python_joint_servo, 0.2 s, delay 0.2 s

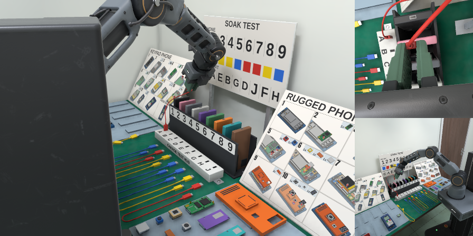R joints 54 47 73 43 55 -93, 497 -428 1011, 57 16 -81, 27 -96 0, 11. Torso joints 548. Base. Camera -443 -107 1307, 88 -25 -39, -28 -96 0
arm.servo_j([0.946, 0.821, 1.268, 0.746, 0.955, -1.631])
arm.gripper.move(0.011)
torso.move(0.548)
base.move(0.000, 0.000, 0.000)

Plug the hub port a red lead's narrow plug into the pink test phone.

arm.servo_j([0.941, 0.847, 1.274, 0.760, 0.926, -1.653])
arm.gripper.move(0.000)
